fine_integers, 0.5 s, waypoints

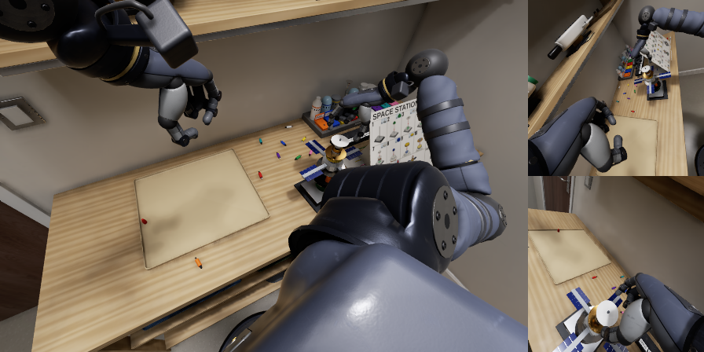R 231 -580 290, 0 16 -99, 100 4 1, 42, tips 15 8 124, 15 86 125, 7 44 74, -10 40 66, -21 39 59. L 339 -200 477, 0 0 -100, -25 97 0, 10, tips 18 -29 106, 18 -65 108, 7 -43 74, -10 -40 66, -21 -40 59. Base. Head -51 51. Camera 98 -59 695, 40 -49 -78, -78 -63 0
23058,-57970,28953,-20933,-21798,-1807,4180,1493,777,12414,1486,8550,12541,658,4365,7410,-951,4014,6563,-2096,3922,5938,33877,-20041,47673,3911,-31149,52,1044,1787,-2880,10633,1781,-6508,10791,665,-4341,7380,-1001,-4009,6572,-2121,-3959,5927,0,0,0,-8872,8945

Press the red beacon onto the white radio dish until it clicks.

23137,-57960,29103,-20916,-21789,-1810,5895,1493,-423,12514,1985,9860,12641,458,5663,10830,-956,4007,6524,-2073,3926,5947,33866,-20049,47682,3911,-31150,54,1035,1782,-2867,10639,1779,-6510,10786,666,-4379,7328,-1007,-4016,6537,-2168,-3964,5861,1,0,4,-8867,8944
